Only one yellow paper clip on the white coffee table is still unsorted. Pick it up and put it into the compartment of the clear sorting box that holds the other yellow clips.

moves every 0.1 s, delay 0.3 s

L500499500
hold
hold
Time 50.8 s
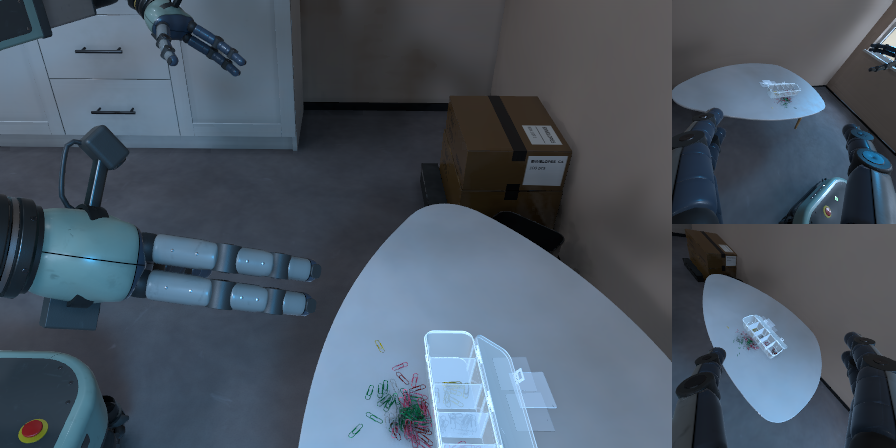C536 R479573335575550543564457437126t500425646i512574647m488574647e411548317 L440589493565539435445465424126t500575645i512426647m488426647e385565512

R500499500
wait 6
R500501500 L500501500
R500505500e500506500 L500505500e500506500
R500511500e500512500 L500511500e500512500
R500518499e500518500 L500517500e500518500
R500523499e500523500 L500523499e500523500
R500529499e500528500 L500529499e500528500
R500527500e500527500 L500527500e500527500
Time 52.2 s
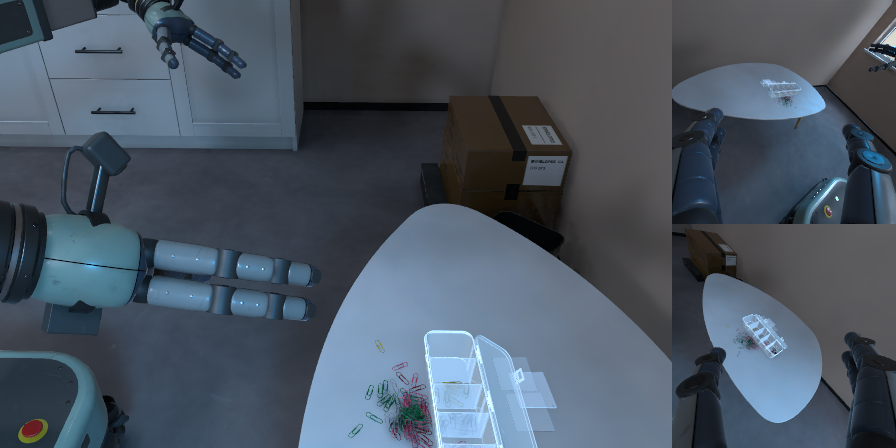C536 R479575335575550543564457437126t500425646i512574647m488574647e411550317 L440591493565539435445465424126t500575645i512426647m488426647e385567512

R500527500e500527500 L500526500e500527500
R500525500e500526500 L500525500e500526500
R500526500e500526500 L500526500e500527500
R500524500e500525500 L500524500e500525500
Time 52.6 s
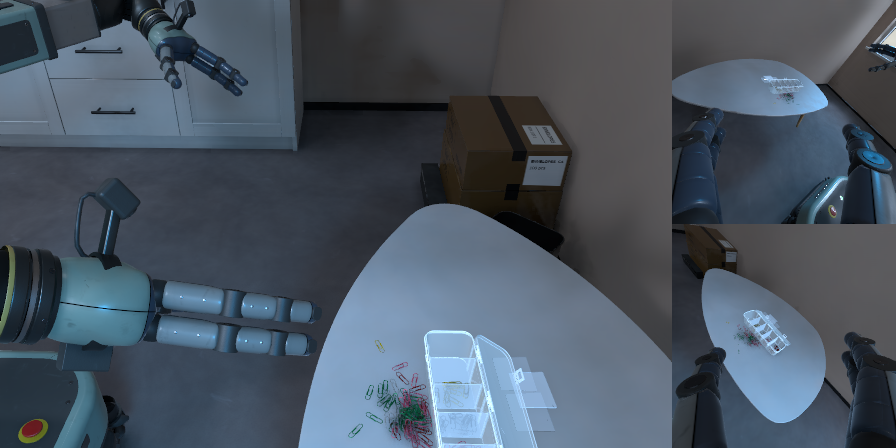C536 R479584334575550543565457437126t500425646i512574647m488574647e410558317 L440600493565539435445465424126t500575645i512426647m488426647e385576512

R500525500e500525500 L500525500e500526500
R501524500e500525500 L500524500e500525500
R501525500e501526500 L500525500e500526500
R500526500e500527500 L500526500e500527500
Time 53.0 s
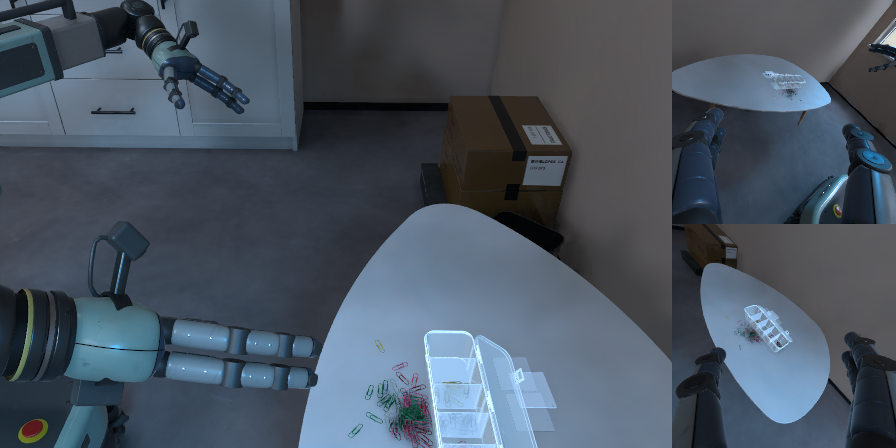C536 R479593335575550543564457437126t500425646i512574647m488574647e410567317 L440609493565539435445465424126t500575645i512426647m488426647e385585512

R500526500e500527500 L500526499e500527500
R500526499e500527500 L500526499e500527500
R500527499e500528500 L500527500e500528500
R500529500e500529500 L500529500e500529500
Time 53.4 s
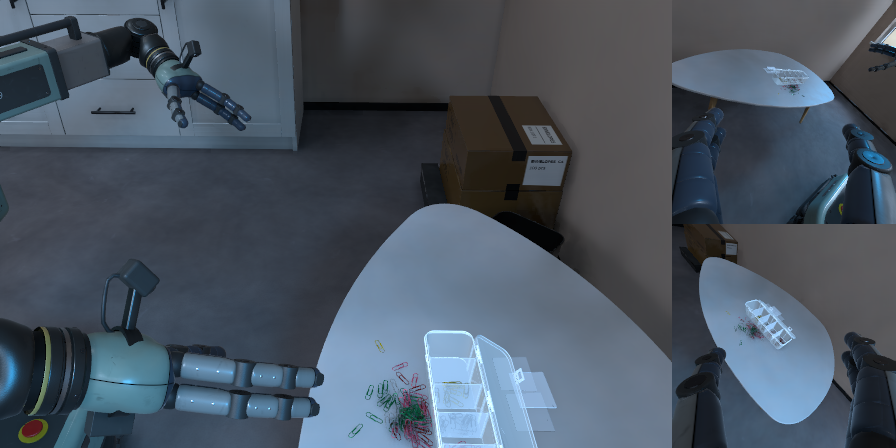C536 R480601335575550543564457437126t500425646i512574647m488574647e411576317 L440618493565539435445465424126t500575645i512426647m488426647e385594512

R500526500e500526500 L500526500e500526500
R500523500e500523500 L500523500e500523500
R500520500e500521500 L500520500e500521500
R500522500e500523500 L500521500e500523500
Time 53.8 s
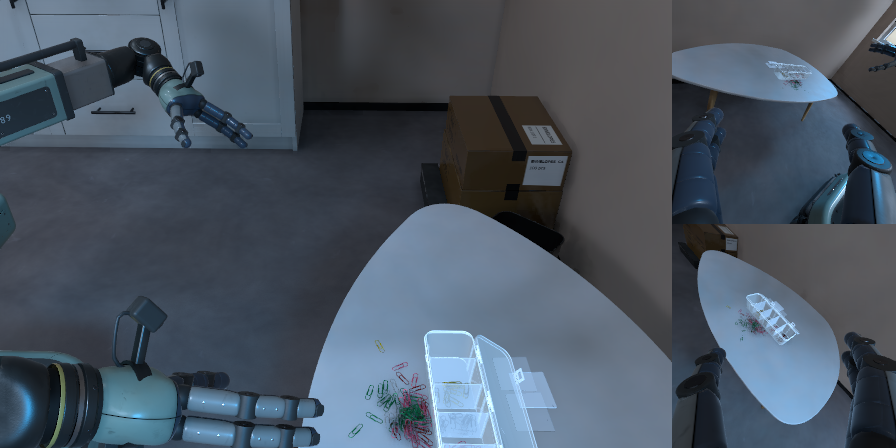C536 R479611334575550543564457437126t500425646i512574647m488574647e411585317 L440627493565539435445465424126t500575645i512426647m488426647e385603512

R500522500e500523500 L500521500e500523500
R500519500e500521500 L500518500e500521500
R500513500 L501513500
hold
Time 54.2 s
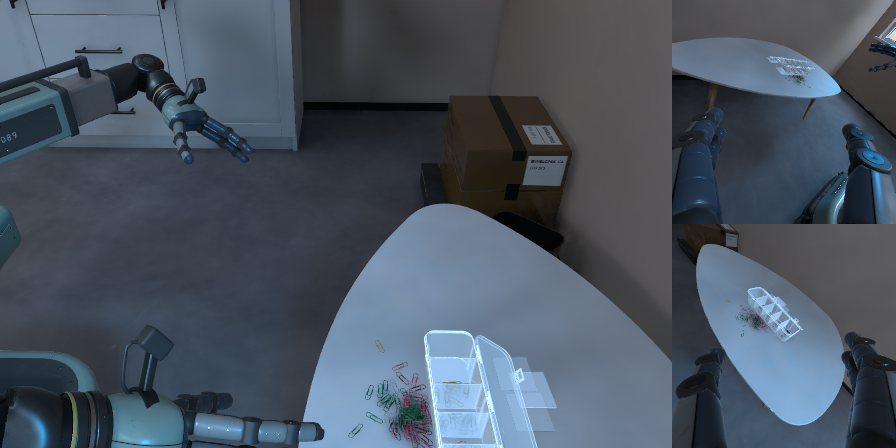C536 R479619335575550543564457437126t500425646i512574647m488574647e411593317 L440635493565539435445465424126t500575645i512426647m488426647e385611512

hold
hold
hold
hold
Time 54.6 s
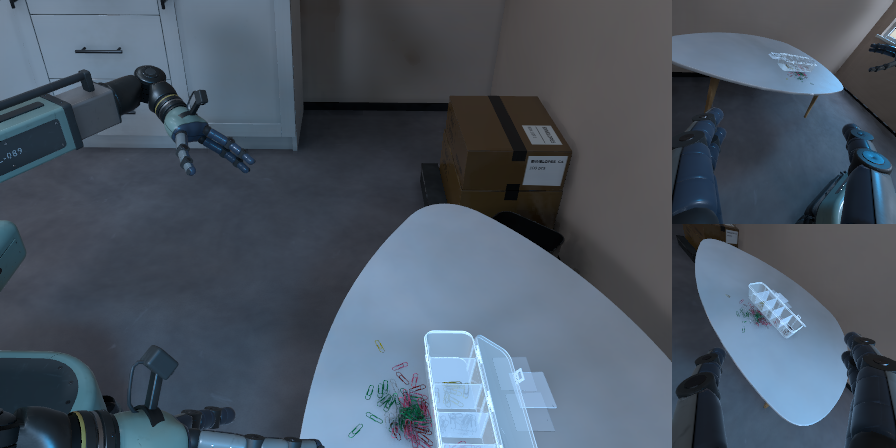C536 R479624335575550542564457437126t500425646i512574647m488574647e411599317 L440640493565539435445465424126t500575645i512426647m488426647e385616512

L502500496503499501500
L505500492506499501500
L509499486511498502500
L512500482514497503500
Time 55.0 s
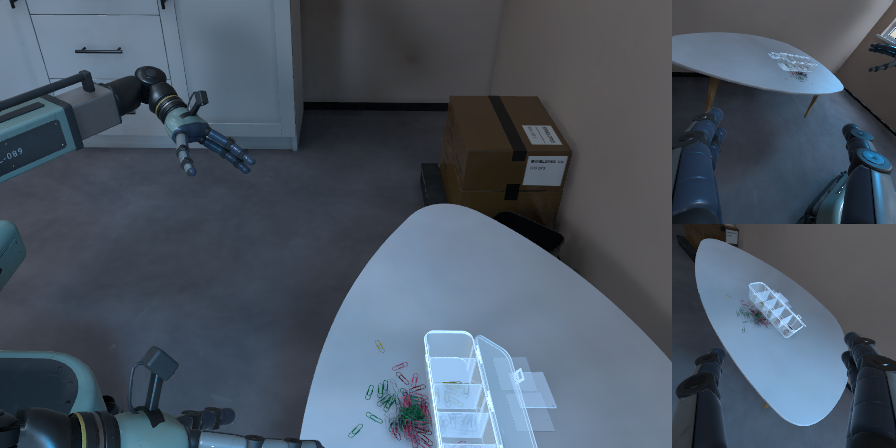C536 R479624335575550543564457437126t500425646i512574647m488574647e411599317 L440640493565540435445465424126t500575645i512426647m488426647e385617512

L516500477518496503500
L519501473521496503500
L522502469522497503500
L524502466522498504500
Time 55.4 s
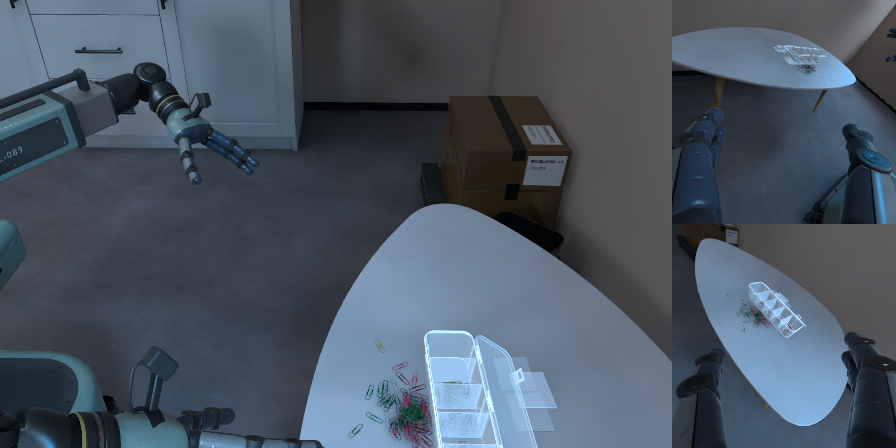C536 R479624335575550543564457437126t500425646i512574647m488574647e411599317 L443641488565549443448474419126t500575645i512426647m488426647e387613506

L526503464522499504500
L527503462522500504500
L529504459522501504500
L531505458521503504500
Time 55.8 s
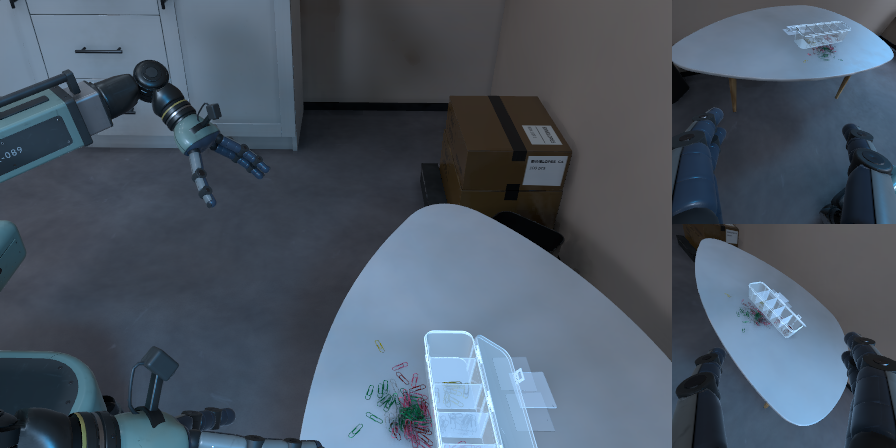C536 R479624335575550543564457437126t500425646i512574647m488574647e411599317 L451642478564565459452493413126t500575645i512426647m488426647e392607490

L532506456520504505500
L533508455519506505500
L533509454517507506500
L534509455516508507500
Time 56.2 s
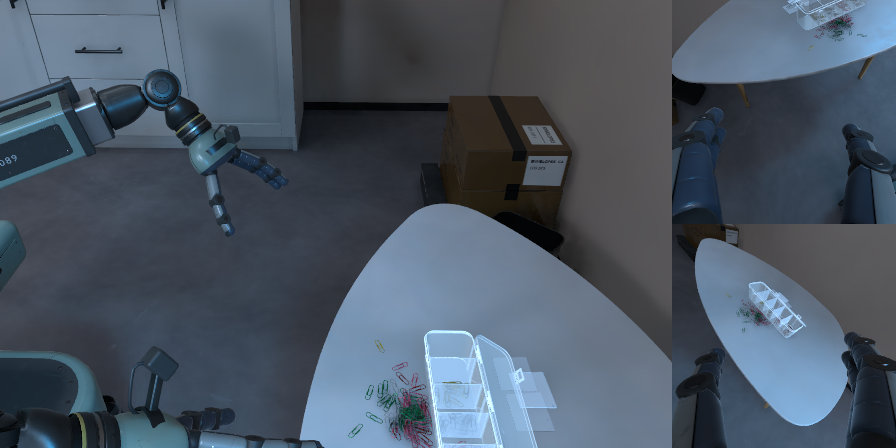C536 R479624335575550542564457437126t500425646i512574647m488574647e411599317 L461644465560576476450513415126t500575645i512426647m488426647e401603471

L534510455515509509500
L534511455514511510500
L534513455513512511500
L533514456512512512500
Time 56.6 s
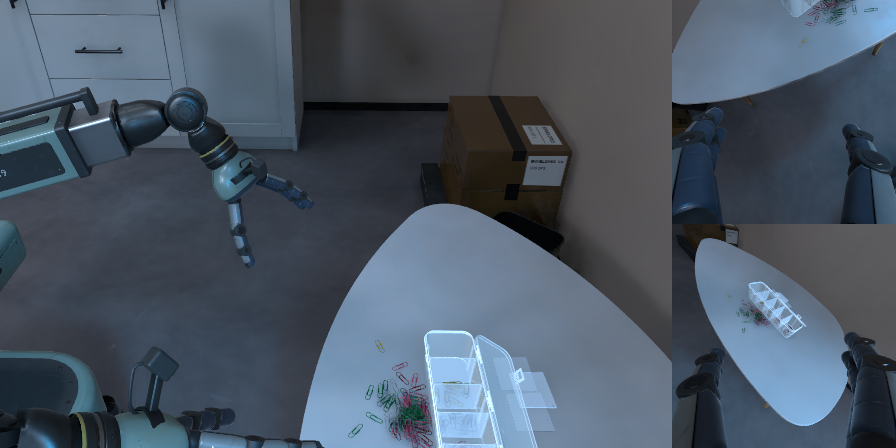C536 R479624335575550542564457437126t500425646i512574647m488574647e411599317 L472648450552584488441525423126t500575645i512426647m488426647e414601454

L532516457510512513500
L532517458509512513500
R500499500 L531519460508513514500
L530521461508513514500
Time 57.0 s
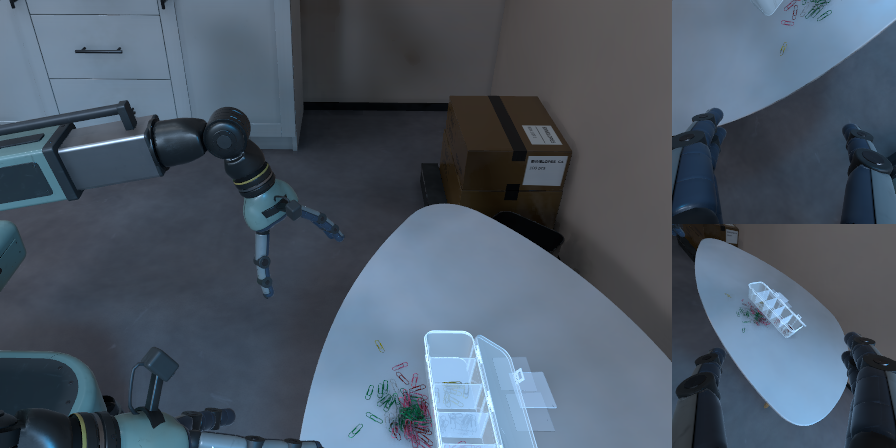C536 R479624335575550543564457437126t500425646i512574647m488574647e411599317 L484652435539592495428527436126t500575645i512426647m488426647e433600439

L528523464507512513500
L525524468506511512500
L520524474504509511500
L516524479502507509500
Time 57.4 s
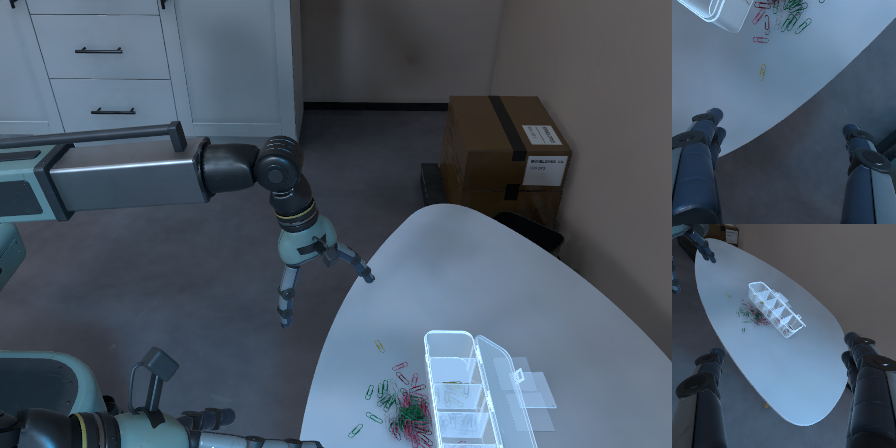C536 R479624335575550543564457437126t500425646i512574647m488574647e411599317 L494659422523597500416520450126t500575645i512426647m488426647e453602425

L512522485501505507500
L508518489501504505500
L505514493500503503500
L503509496500502501500
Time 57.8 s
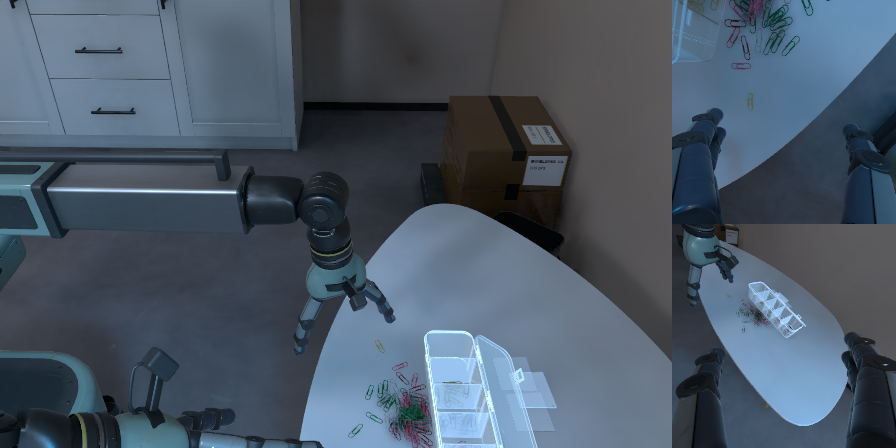C536 R479624335575550543564457437126t500425646i512574647m488574647e411599317 L500668413511599503409511460126t500575645i512426647m488426647e468608415

hold
hold
hold
hold
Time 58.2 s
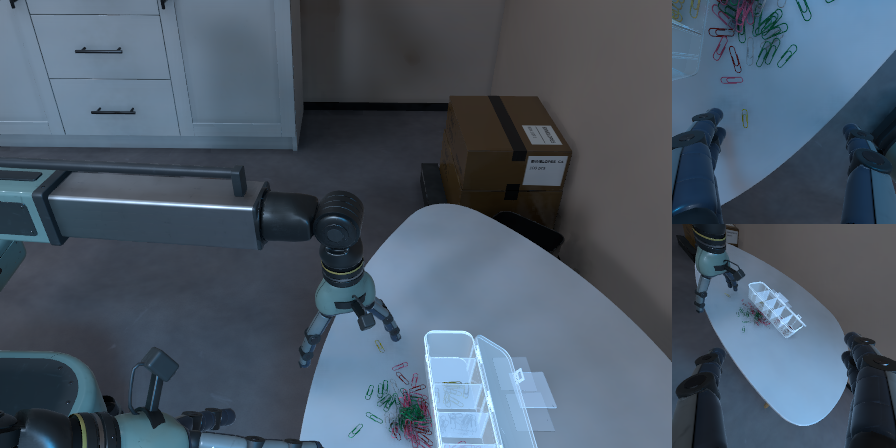C536 R479624335575550543564457437126t500425646i512574647m488574647e411599317 L502673410507600503407508463126t500575645i512426647m488426647e473613412

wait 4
L498501502
L496504503500501501500
L495508504499501502500
L496510504499501502500
L497510503499501502500
L498509501
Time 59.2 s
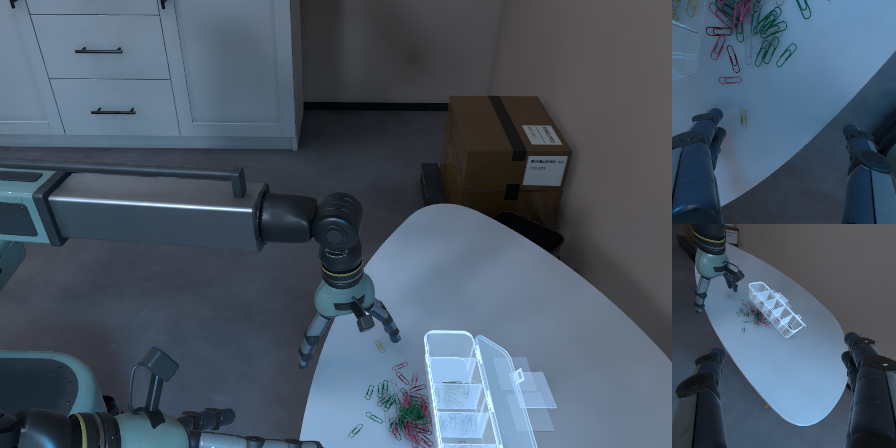C536 R479624335575550543564457437126t500425646i512574647m488574647e411599317 L502674411507600503407508463126t500575645i512426647m488426647e473614412

L499507500
L500505500
hold
hold
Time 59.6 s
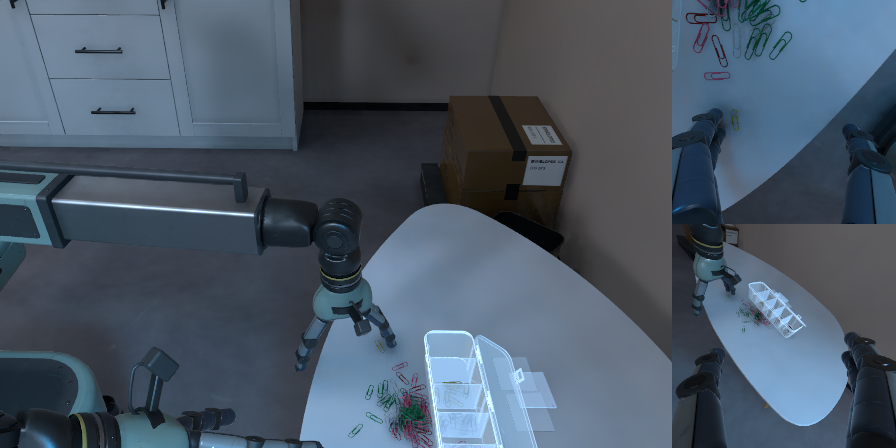C536 R479624335575550543564457437126t500425646i512574647m488574647e411599317 L500677412505600502407505465126t500575645i512426647m488426647e473617414

hold
L498500499
L496500499
L494500498
L492500497
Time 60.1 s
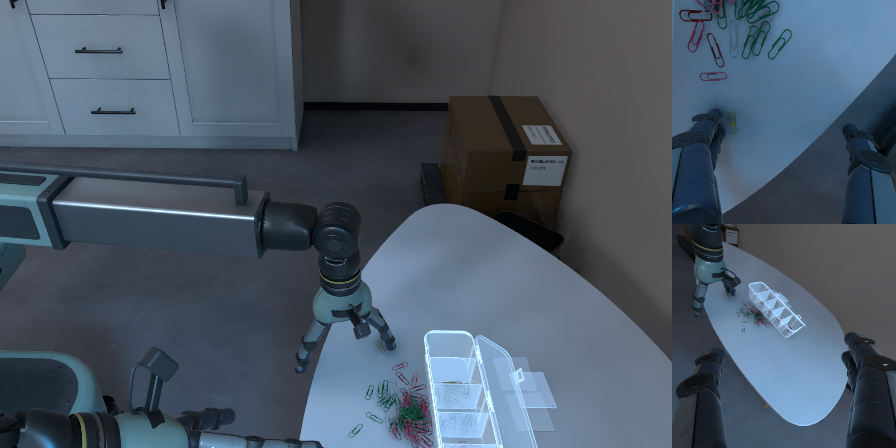C536 R479624335575550543564457437126t500425646i512574647m488574647e411599317 L500678412505600502407506465126t500575645i512426647m488426647e472618414

L490500496
L488500495i500502501m500502501
L486500495
L484500495
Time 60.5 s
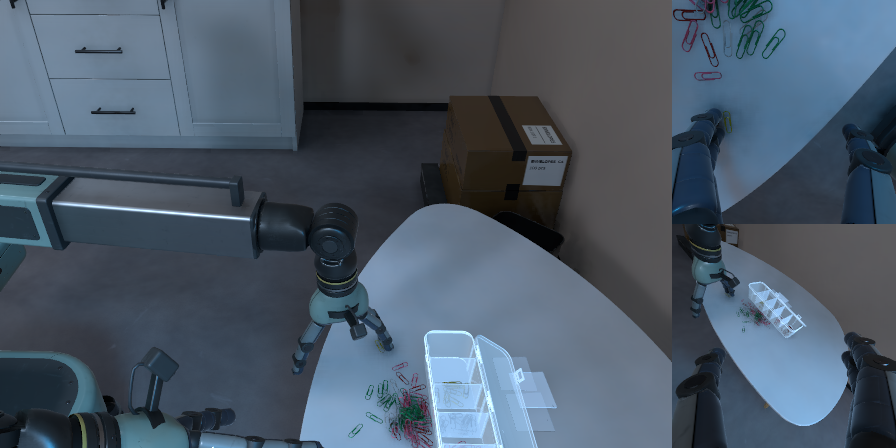C536 R479624335575550543564457437126t500425646i512574647m488574647e411599317 L499678411505600502407506465126t500575645i512425646m488425646e471618413

L483500494i500503501
L483500494m500503501
L483500494
L484500494
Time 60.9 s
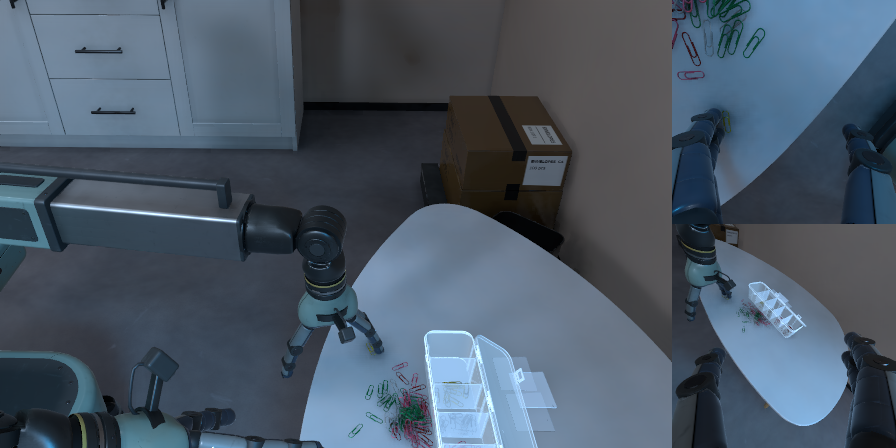C536 R479624335575550543564457437126t500425646i512574647m488574647e411599317 L494678409505600502407506465126t500575645i512425646m488425646e466618412

L485500494i500503501m500503501
L486500495
L488500496
L490500496
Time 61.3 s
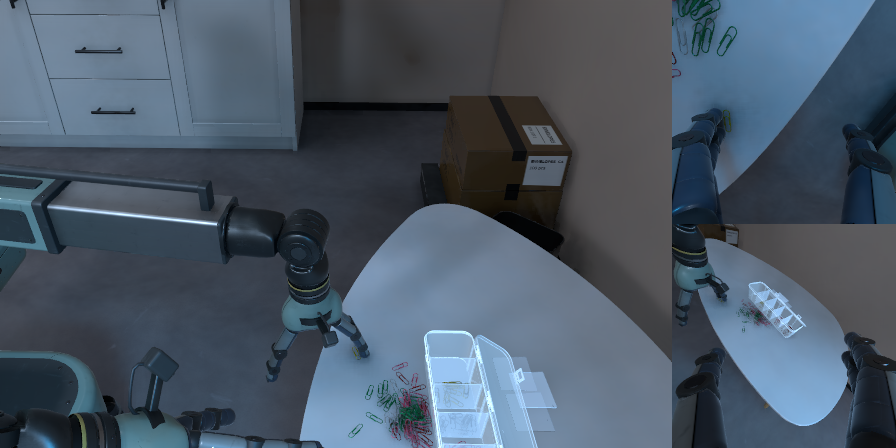C536 R479624335575550543564457437126t500425646i512574647m488574647e411599317 L489678407506600502407506465126t500575645i512426646m488426646e461618410

L492500497
L494500498
L496500499i500502501
L498500499
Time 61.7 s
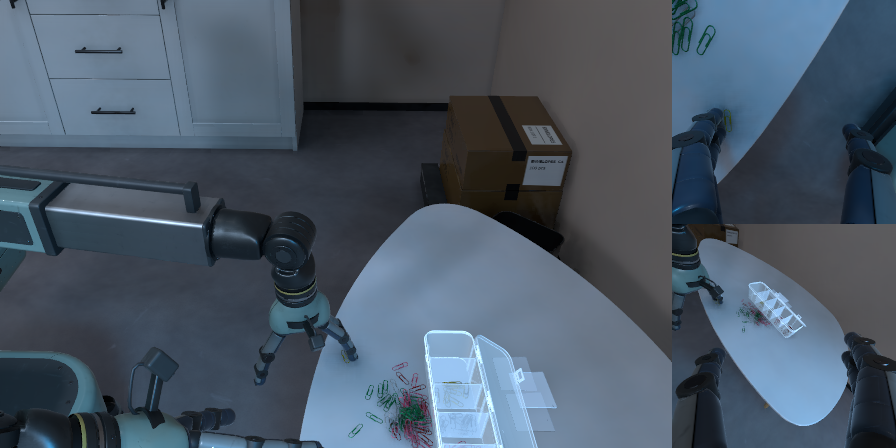C536 R479624335575550543564457437126t500425646i512574647m488574647e411599317 L485678406506600502407506465126t500575645i512426647m488426647e457618409

hold
hold
hold
L502496501t500495500i500507500m500507500
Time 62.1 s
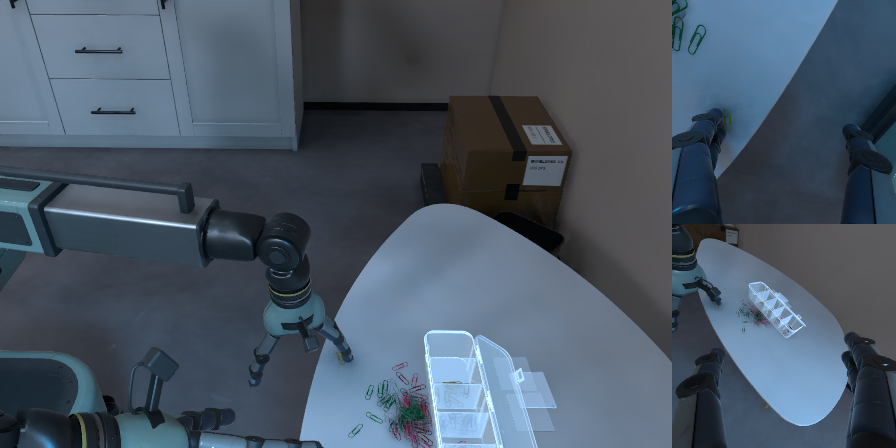C536 R479624335575550543564457437126t500425646i512574647m488574647e411599317 L483678405505600502407506465126t500575645i512426646m488426647e455618409

L505493502t500488500i500513500m500512500
L507490502499501501500t500488500m500512500
L508488502t500490500i500511500m500511500
L507488503500501501500t500493500i500511500m500511500
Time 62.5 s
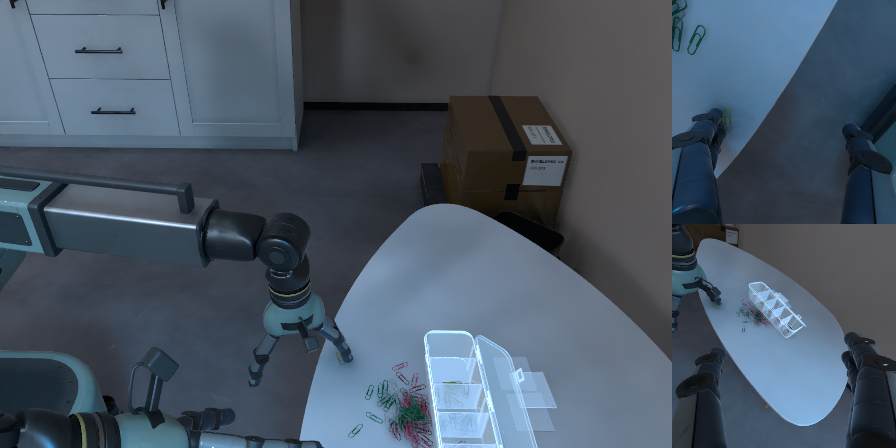C536 R479624335575550543564457437126t500425646i512574647m488574647e411599317 L483678405505600502407506465126t500574646i512427647m488428647e455617409

L507489503500501501500t500494500i500512500m500511500
L507491503500501501500t500495500i500511500m500511500
L508493503499501501500t500494499i500511497m500511497
L508494503499502501500t500493499i500512492m500511493
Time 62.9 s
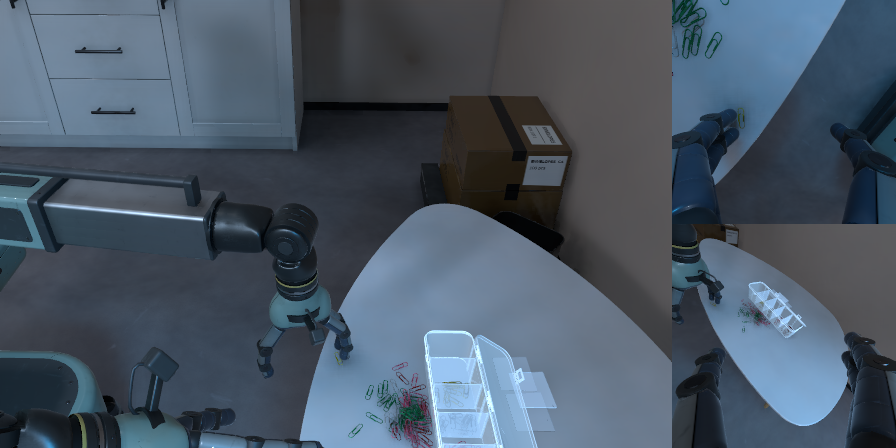C536 R479624335575550543564457437126t500425646i512574647m488574647e411599317 L485675406504600501406504465100t500560646i512443647m488443647e458615409

L508496503t500492500i500512488m500512488
L508497503500502501500t500491498i500512486m500512486
L508498503t500490495i500511491m500511490
L508498503500501502500t500490491i500511495m500511495
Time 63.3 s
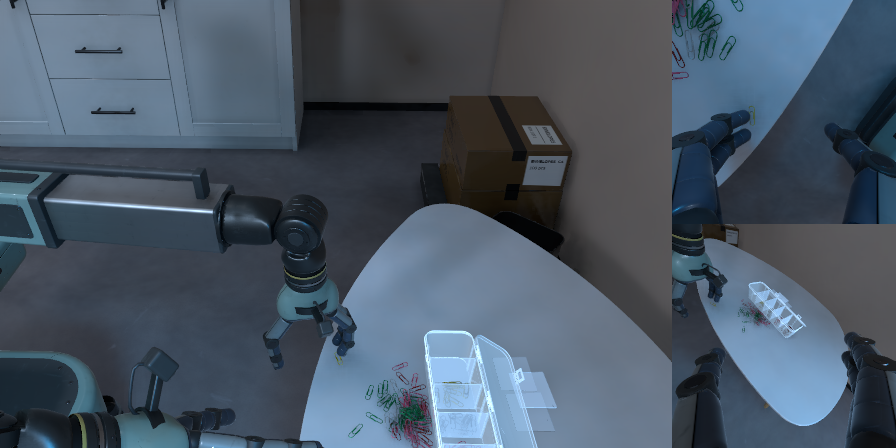C536 R479624335575550543564457437126t500425646i512574647m488574647e411599317 L488672407503600501406503467078t500553645i512458644m488457644e461613410

L508498503t500490489i500510499m500510499
L508499502499501501500t500489489m500511500
L507499502499502501500t500491492i500505500m500505500
L507500502t500492496i500505500m500505500
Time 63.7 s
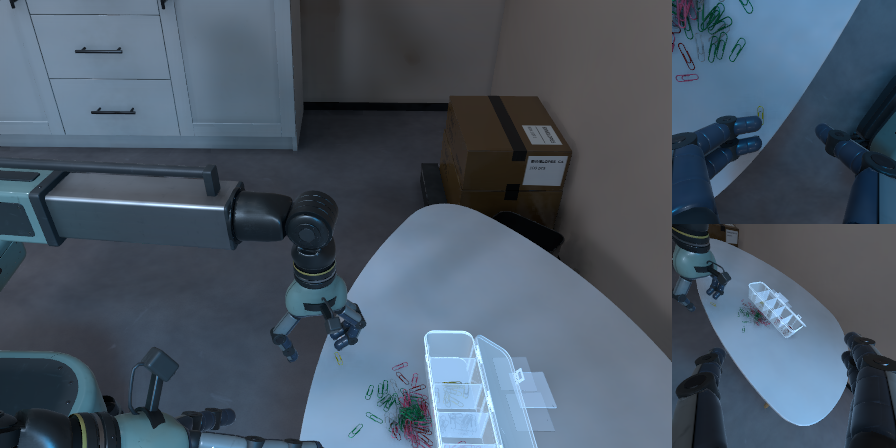C536 R479624335575550543564457437126t500425646i512574647m488574647e411599317 L490672408502600501405502468052t500541641i512472631m488472631e465612411

L506500503t500494499
L506500503t500495500
L506500503t500493500
L506500502
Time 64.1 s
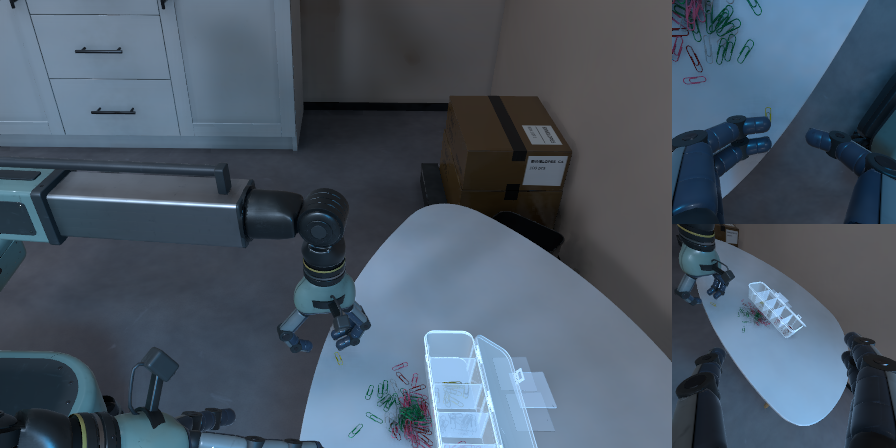C536 R479624335575550543564457437126t500425646i512574647m488574647e411599317 L493672408500600500405500470032t500529630i512480631m488480631e468612412

L506500502t500495500
L505501502t500499499i500502499m500502499
L505501502t500498500i500500499m500500499
L504502502i500499500
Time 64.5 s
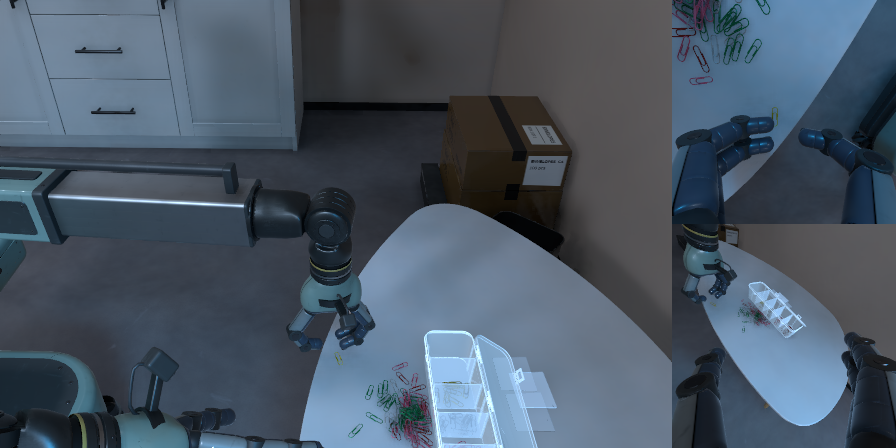C536 R479624335575550543564457437126t500425646i512574647m488574647e411599317 L495672409500600500405500470022t500522630i512482631m488483631e470612413

L504502501i500499500m500499500
L504502501
L503502501
L503503501
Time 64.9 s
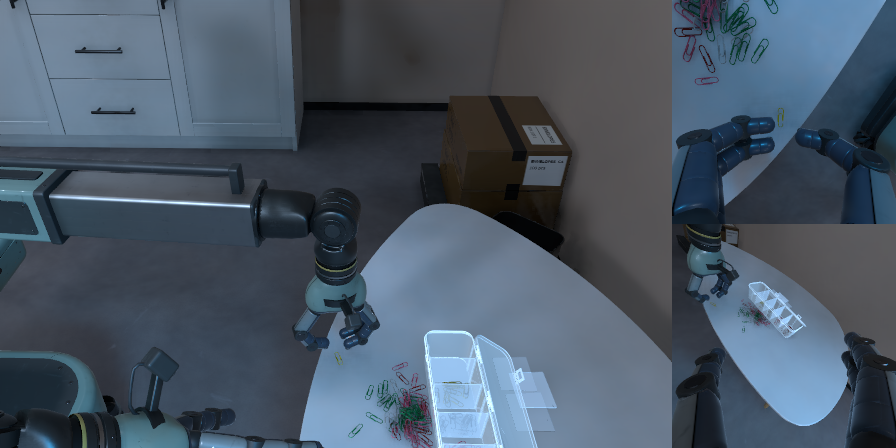C536 R479624335575550543564457437126t500425646i512574647m488574647e411599317 L497673410500600500405500470019t500519629i512483630m488483630e472613413

L502503501
hold
L501501501
hold
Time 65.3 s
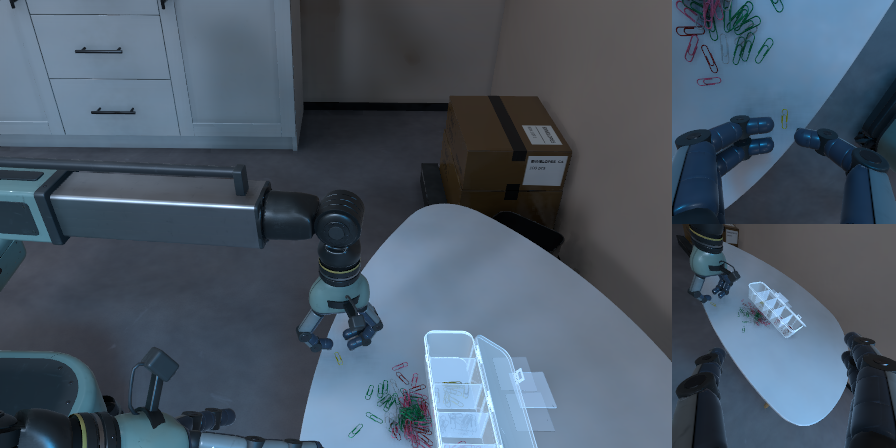C536 R479624335575550543564457437126t500425646i512574647m488574647e411599317 L498674410500600500405500470019t500519630i512482630m488483630e473613414

hold
hold
L499503499
L498507498501499500500
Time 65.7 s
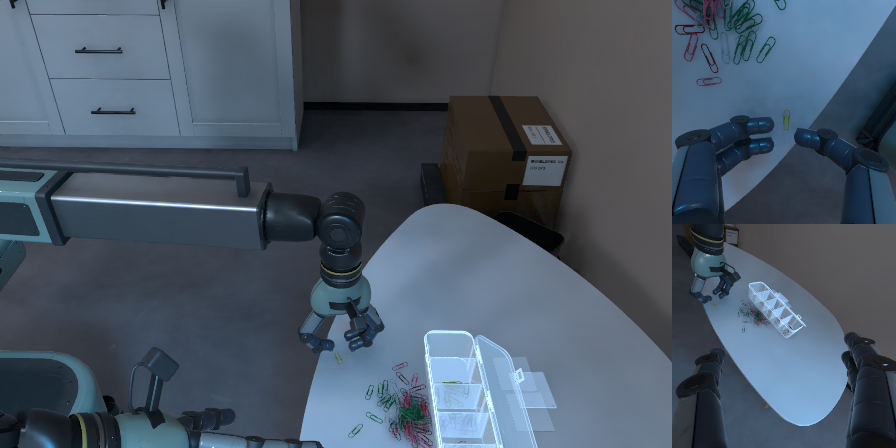C536 R479624335575550543564457437126t500425646i512574647m488574647e411599317 L499675411500600500405500470019t500519630i512482630m488483630e474614414

L498511498501498500500
L498513499
L499513500500498500500
L499511500
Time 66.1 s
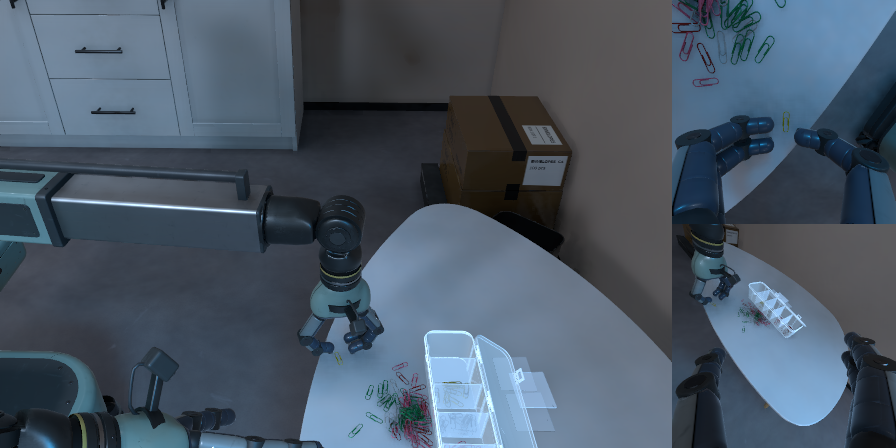C536 R479624335575550543564457437126t500425646i512574647m488574647e411599317 L498676410500600500405500470019t500519630i512482630m488483630e474615414

L500509500
L500506500
hold
hold
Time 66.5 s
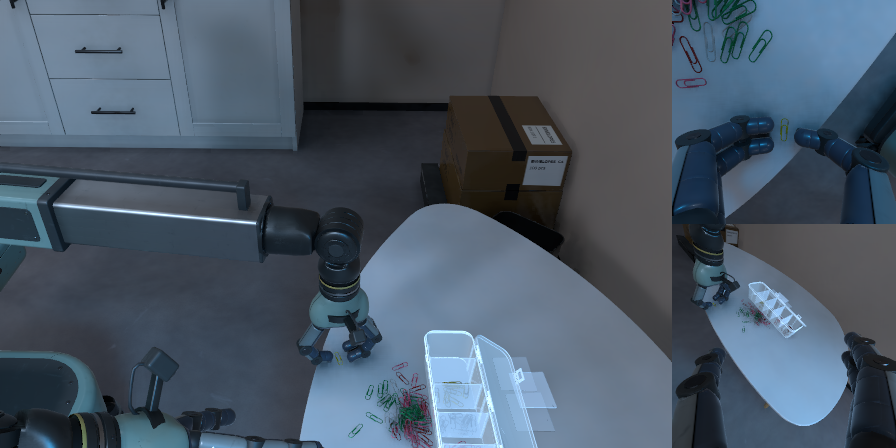C536 R479624335575550543564457437126t500425646i512574647m488574647e411599317 L498681410500600500405500468019t500519630i512482630m488483630e473619413

Li500500501
hold
Lm500499501
hold
Lt500500501
Lt500496501i500504501m500504501
hold
Lt500496500i500505500m500505500
Lt500496500i500505500m500505500
